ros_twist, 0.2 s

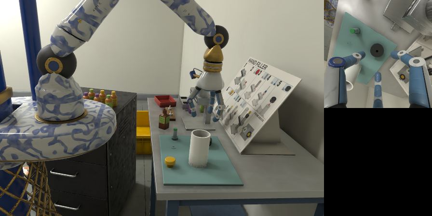R 540 -6 918, -1 1 -100, 100 -2 -1, 67, tips 0 -42 147, 36 21 147, -36 21 146. Base. Camera 296 -801 1234, 11 93 -35, 99 -9 5

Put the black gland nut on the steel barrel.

twist: {linear: {x: -0.004, y: -0.022, z: -0.160}, angular: {x: 0.00, y: 0.00, z: 0.00}}
gripper: {position: 0.067}
thumb: {thumb_x: 0.000, thumb_y: 0.000, thumb_z: 0.000}
index: {index_x: 0.000, index_y: 0.000, index_z: 0.000}
middle: {middle_x: 0.000, middle_y: 0.000, middle_z: 0.000}
cmd_vel: {linear: {x: 0.000, y: 0.000}, angular: {z: 0.00}}
